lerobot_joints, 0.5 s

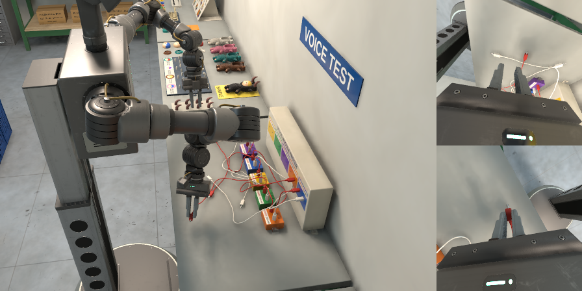R joints 80 -1 -131 117 -74 -6 139, 283 -186 64, -17 -41 -90, -93 36 1, 12. L joints 93 71 -120 114 -53 7 43, 391 390 152, -2 -34 -94, 100 4 -3, 24. Torso joints 845. Base. Camera 180 -1137 1086, 16 78 -60, 98 -20 0
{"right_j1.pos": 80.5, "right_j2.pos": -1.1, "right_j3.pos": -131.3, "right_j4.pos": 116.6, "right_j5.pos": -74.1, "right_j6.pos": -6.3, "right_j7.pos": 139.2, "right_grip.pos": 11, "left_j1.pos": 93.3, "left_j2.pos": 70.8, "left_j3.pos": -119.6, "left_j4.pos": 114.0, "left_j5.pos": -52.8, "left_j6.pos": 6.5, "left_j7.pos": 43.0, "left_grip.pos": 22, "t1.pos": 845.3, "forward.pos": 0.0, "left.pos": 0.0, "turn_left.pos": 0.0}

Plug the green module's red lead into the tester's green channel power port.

{"right_j1.pos": 94.8, "right_j2.pos": 0.7, "right_j3.pos": -119.7, "right_j4.pos": 123.9, "right_j5.pos": -72.1, "right_j6.pos": -8.2, "right_j7.pos": 112.8, "right_grip.pos": 0, "left_j1.pos": 93.3, "left_j2.pos": 70.8, "left_j3.pos": -119.6, "left_j4.pos": 114.0, "left_j5.pos": -52.8, "left_j6.pos": 6.6, "left_j7.pos": 43.0, "left_grip.pos": 22, "t1.pos": 845.2, "forward.pos": -0.1, "left.pos": 0.0, "turn_left.pos": 0.0}
